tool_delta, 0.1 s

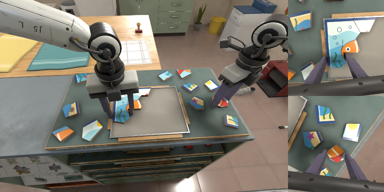R 295 400 311, 0 100 0, 88 0 47, 59. L -82 396 253, 0 100 0, 99 0 17, 64. Base. Head -5 50. Camera 437, 0 77 64, 100 0 0

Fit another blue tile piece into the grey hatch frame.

R500500494500500500498 L500500496500500500500 B500500500 E499499
